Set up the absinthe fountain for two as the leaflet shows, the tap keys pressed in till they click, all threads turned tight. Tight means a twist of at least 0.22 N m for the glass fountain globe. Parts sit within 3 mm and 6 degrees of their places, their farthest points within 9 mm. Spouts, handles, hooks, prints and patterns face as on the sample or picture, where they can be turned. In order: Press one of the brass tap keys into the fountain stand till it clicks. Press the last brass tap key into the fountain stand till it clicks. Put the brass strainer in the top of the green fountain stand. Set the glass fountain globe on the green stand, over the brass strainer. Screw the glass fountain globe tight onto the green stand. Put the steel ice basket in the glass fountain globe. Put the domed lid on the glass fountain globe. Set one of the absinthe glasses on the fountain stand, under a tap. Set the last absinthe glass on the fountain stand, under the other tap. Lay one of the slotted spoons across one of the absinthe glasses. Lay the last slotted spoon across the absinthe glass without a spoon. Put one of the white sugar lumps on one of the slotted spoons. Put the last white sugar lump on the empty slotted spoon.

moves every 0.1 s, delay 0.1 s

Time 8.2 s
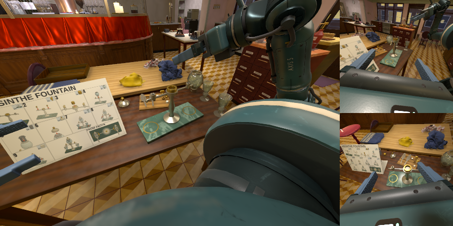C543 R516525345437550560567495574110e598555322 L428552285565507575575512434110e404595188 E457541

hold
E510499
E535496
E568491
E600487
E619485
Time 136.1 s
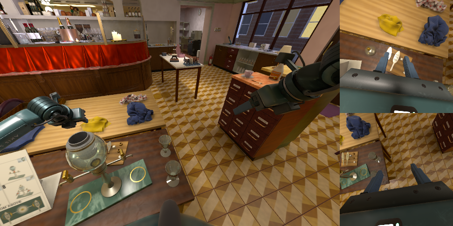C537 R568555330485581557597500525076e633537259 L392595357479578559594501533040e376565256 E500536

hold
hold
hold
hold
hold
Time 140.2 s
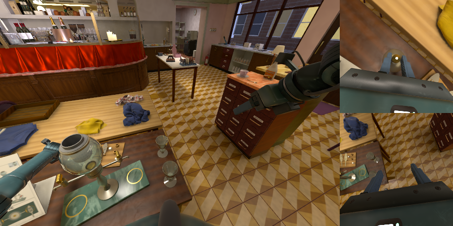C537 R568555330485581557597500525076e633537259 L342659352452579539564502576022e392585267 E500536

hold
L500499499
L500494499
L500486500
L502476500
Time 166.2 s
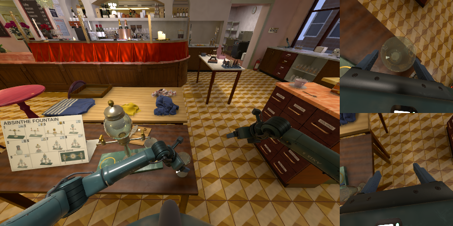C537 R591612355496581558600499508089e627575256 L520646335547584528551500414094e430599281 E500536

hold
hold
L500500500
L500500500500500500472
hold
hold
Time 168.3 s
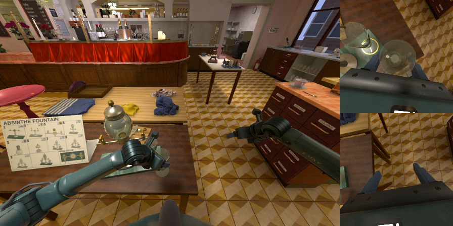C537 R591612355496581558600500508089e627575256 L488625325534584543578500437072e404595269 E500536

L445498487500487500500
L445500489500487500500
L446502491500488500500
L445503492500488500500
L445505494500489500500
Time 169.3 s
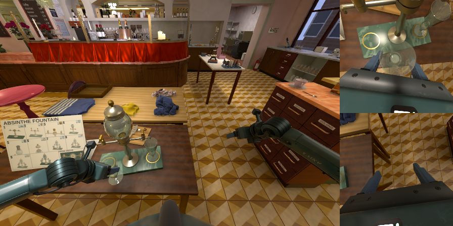C537 R591612355496581558600500508089e627575256 L426631320512584553598500478072e372565238 E500536

L452513511500490501500
L458513513500491500500
L467510512500493500500
L480506508
L490503504500498500500
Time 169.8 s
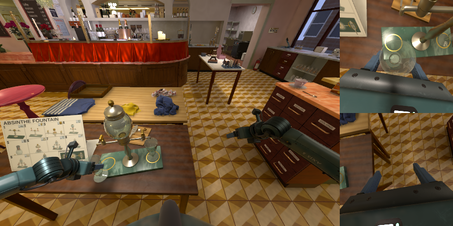C537 R591612355496581558600500508089e627575256 L409637326505584554599500490072e371560237 E500536

L496501501
hold
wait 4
L501500500
hold
hold
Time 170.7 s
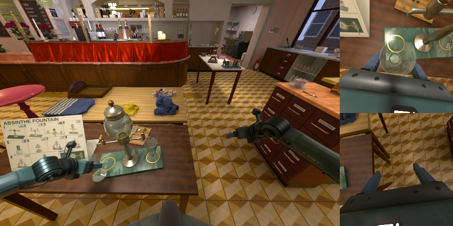C537 R591612355496581558600500508089e627575256 L408637326505584554600500490072e371561237 E500536

hold
L501500505
L501501511e503509507
L501501518500500501500e506516511
L502501524e508520513
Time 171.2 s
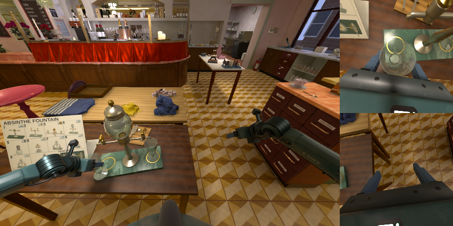C537 R591612355496581558600500508089e627575256 L408638332504584554600501490072e372565239 E500536

L503502526
L502502524
L502501521
L501501517
L501502512
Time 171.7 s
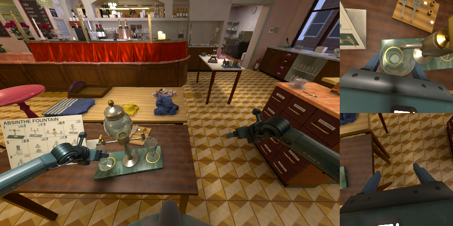C537 R591612355496581558600499508089e627575256 L409639343504584554600501491072e377574247 E500536

L501503507
L500503503
L500503501500500501517
L500502500
hold
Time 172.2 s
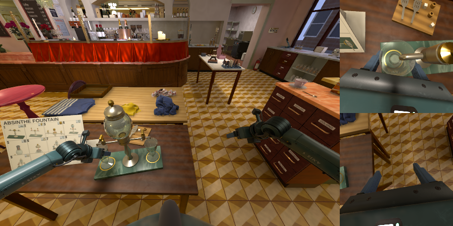C537 R591612355496581558600500508089e627575256 L409641345503584554600502491083e378576249 E500536

hold
L500500499
L500499495
L499496489
R500500500 L498493481
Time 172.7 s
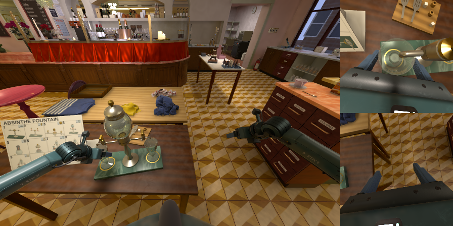C537 R591612355496581558600500508089e627575256 L409640341503584554600502491089e377575247 E500536

L498491475
L498490472
L498490473
L498493479
L499495486
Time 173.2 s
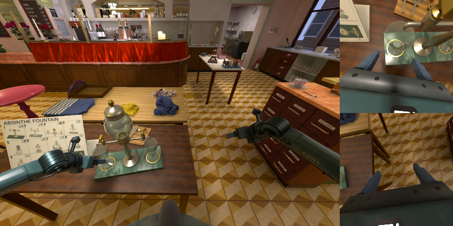C537 R591612355496581558600500508089e627575256 L408635329503584554600502490089e371563239 E500536

L499498493
hold
hold
L500500500
L500499500499500500460
L500494499499498500460
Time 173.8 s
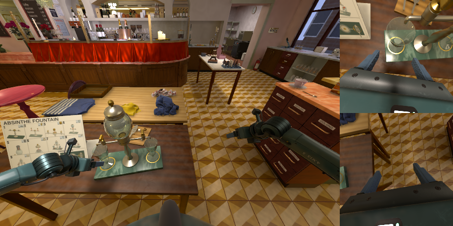C537 R591612355496581558600500508089e627575256 L408635327503584554600502490088e371560238 E500536

L500488499499497499460
L499477499498495499460
L499466499497492500460
L499456501497490500468
L498452505497490499500
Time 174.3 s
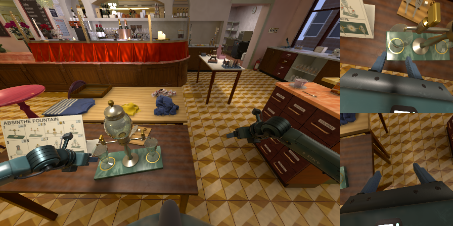C537 R591612355496581558600500508089e627575256 L408622327499586551600501500043e370554238 E500536

L497451512497491499500
L497454519497492499500
L498461524497493500500
L498470524498495500500
L498481518499497500500
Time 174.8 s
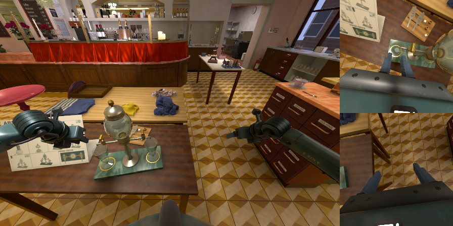C537 R591612355496581558600499508089e627575256 L406599336492589545599501516025e373562249 E500536

L499489512499498500500
L500495506
hold
hold
hold
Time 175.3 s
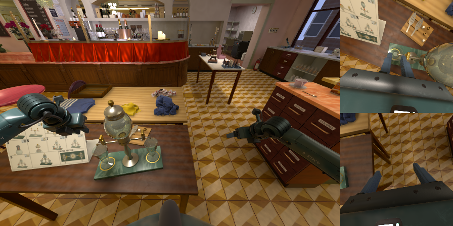C537 R591612355496581558600500508089e627575256 L406594340491589544598501518025e375564253 E500536

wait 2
B502503496
B506509490
B510516484
B514521478
B518525472
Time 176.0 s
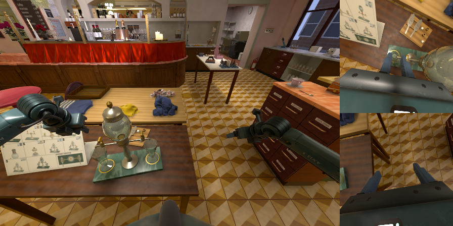C537 R591612355496581558600500508089e626575256 L406594340491589544598501518025e374564255 E500536

L500500500 B521530467
B523533464
B524534462
B524534462
B523533463
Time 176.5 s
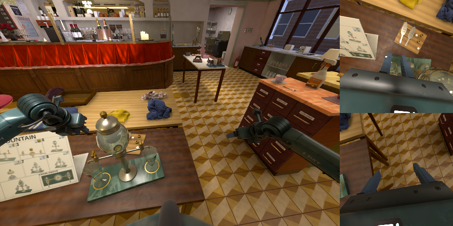C537 R591612355496581558600500508089e627575256 L406594340491589544598501518025e375564253 E500536

B522532464
B520529467
B518525472
B514520478
B510515484
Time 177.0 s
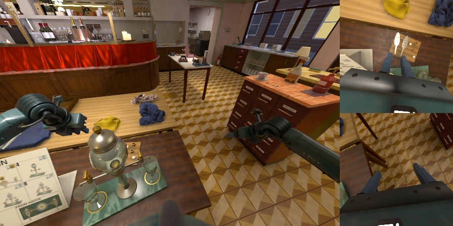C537 R591612355496581558600499508089e626575256 L406594340491589544598501518025e374564254 E500536

B506509490
hold
hold
hold
hold
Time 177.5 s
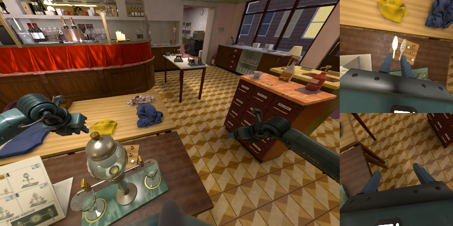C537 R591612355496581558600500508089e627575256 L406594340491589544598501518025e375564253 E500536

hold
L500505501
L500510501
L500520502500499500500
L499529503
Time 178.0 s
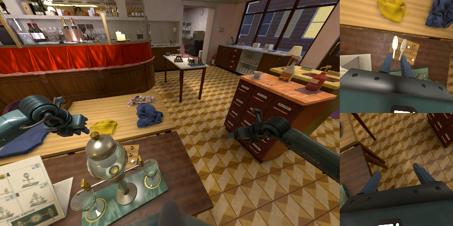C537 R591612355496581558600500508089e627575256 L406597341491589544598501518025e375565253 E500536

L499538504499499500500
L500544504499499500500
L500548505500498500500
L500548505500498500500
L500548504499498500500
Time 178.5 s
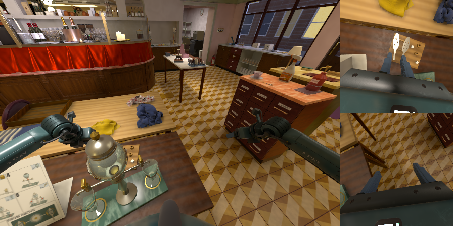C537 R591612355496581558600500508089e627575256 L405622343490590543598501521025e378574252 E500536

L501547504499498500500
L502548504499498500500
L502546504500498500500
L502540502500498500500
L502533502500498500500
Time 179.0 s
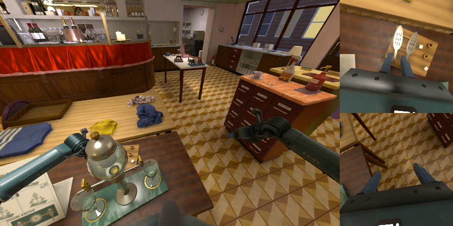C537 R591612355496581558600500508089e627575256 L406645345489591541597501525025e385584254 E500536

L501522501
L501514500499499500500
L501506500
hold
hold
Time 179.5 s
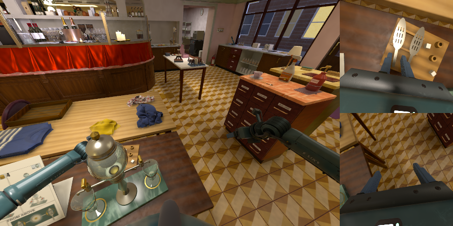C537 R591612355496581558600500508089e627575256 L407654345488591540596501527025e388588255 E500536

L499503501
L499508503
L499514505
L499518505
L499517504
